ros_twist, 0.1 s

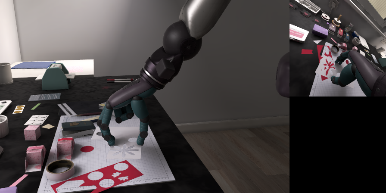R 386 405 82, -1 3 -100, 88 48 1, 47, tips 14 15 124, 23 75 125, 6 78 125, -10 42 56, -22 42 51. Camera 45 820 344, 55 -78 -30, -82 -57 0

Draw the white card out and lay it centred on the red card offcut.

twist: {linear: {x: -0.071, y: 0.133, z: -0.019}, angular: {x: 0.07, y: 0.06, z: -0.32}}
gripper: {position: 0.032}
thumb: {thumb_x: 0.000, thumb_y: 0.000, thumb_z: 0.000}
index: {index_x: 0.000, index_y: 0.000, index_z: 0.000}
middle: {middle_x: 0.000, middle_y: 0.000, middle_z: 0.000}
ring: {ring_x: 0.000, ring_y: 0.000, ring_z: 0.000}
little: {little_x: 0.000, little_y: 0.000, little_z: 0.000}
